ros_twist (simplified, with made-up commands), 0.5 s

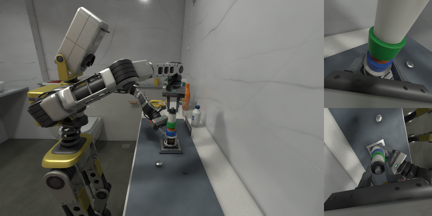R 519 6 247, 0 0 -100, -99 17 0, 34. L 519 5 98, 62 -62 -48, -71 -70 -1, 71. Base. Camera 414 -752 539, 6 93 -35, 100 -5 4

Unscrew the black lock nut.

right_twist: {linear: {x: 0.000, y: 0.000, z: 0.001}, angular: {x: 0.00, y: 0.00, z: 2.07}}
right_gripper: {position: 0.024}
left_twist: {linear: {x: 0.000, y: 0.000, z: 0.000}, angular: {x: 0.00, y: 0.00, z: 0.00}}
left_gripper: {position: 0.060}
cmd_vel: {linear: {x: 0.000, y: 0.000}, angular: {z: 0.000}}
